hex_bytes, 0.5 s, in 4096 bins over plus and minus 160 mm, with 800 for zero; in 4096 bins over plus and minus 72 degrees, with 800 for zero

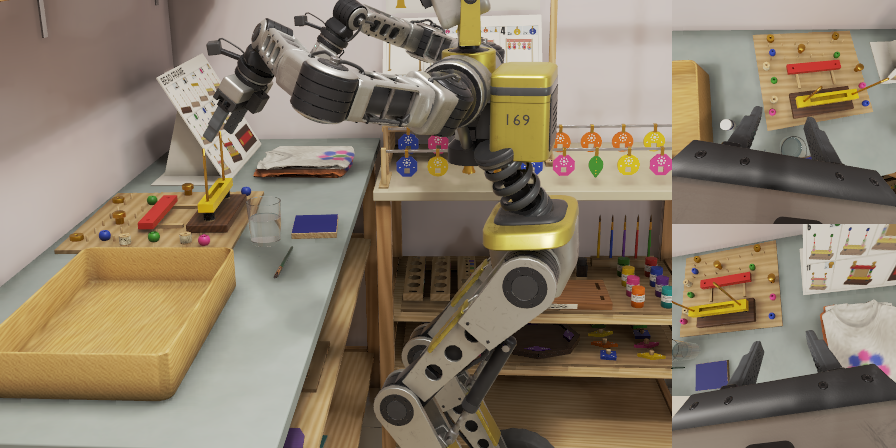R -98 357 2089, -59 81 -1, -2 0 100, 60. L -229 356 1696, -53 81 26, 44 0 90, 59. Base. Camera 591, -1 31 95, 100 4 0

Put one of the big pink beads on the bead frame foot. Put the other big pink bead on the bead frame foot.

7FD80380080080080074A80680F80480080080075980080090C
